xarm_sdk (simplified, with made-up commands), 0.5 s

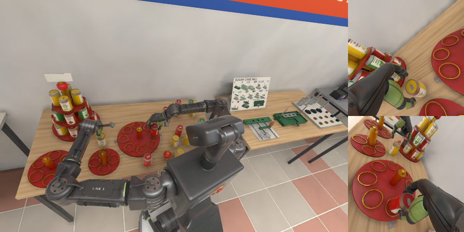R 477 -19 102, 0 0 -100, 69 72 0, 44, tips 15 17 124, 24 75 125, 6 76 125, -10 42 57, -22 41 52. L 556 315 114, -1 0 -100, -97 26 1, 63, tips 15 -8 124, 24 -86 126, 6 -86 125, -10 -40 67, -21 -39 59. Base. Camera -124 352 972, 53 -46 -71, -50 -85 17
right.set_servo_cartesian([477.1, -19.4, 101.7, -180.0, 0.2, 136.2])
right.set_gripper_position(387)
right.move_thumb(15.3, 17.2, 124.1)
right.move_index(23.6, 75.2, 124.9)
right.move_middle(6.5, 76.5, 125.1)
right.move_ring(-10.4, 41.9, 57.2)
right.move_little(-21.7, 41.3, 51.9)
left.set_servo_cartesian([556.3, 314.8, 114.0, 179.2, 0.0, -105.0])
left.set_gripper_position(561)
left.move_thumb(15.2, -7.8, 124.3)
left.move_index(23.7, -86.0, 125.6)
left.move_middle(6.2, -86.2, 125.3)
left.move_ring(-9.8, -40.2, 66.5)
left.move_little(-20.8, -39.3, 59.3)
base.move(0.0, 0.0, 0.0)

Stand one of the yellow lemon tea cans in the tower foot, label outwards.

right.set_servo_cartesian([475.0, -18.5, 97.9, -179.9, 0.2, 136.7])
right.set_gripper_position(255)
right.move_thumb(15.8, 24.7, 123.2)
right.move_index(23.3, 71.7, 124.3)
right.move_middle(6.4, 73.6, 124.1)
right.move_ring(-10.6, 42.1, 57.1)
right.move_little(-21.3, 41.4, 51.7)
left.set_servo_cartesian([558.3, 314.8, 96.8, 179.2, -0.1, -105.0])
left.set_gripper_position(471)
left.move_thumb(15.2, -12.8, 124.3)
left.move_index(23.7, -82.0, 125.6)
left.move_middle(6.2, -81.2, 125.3)
left.move_ring(-9.9, -40.3, 66.1)
left.move_little(-21.4, -38.8, 58.7)
base.move(0.0, 0.1, 0.0)
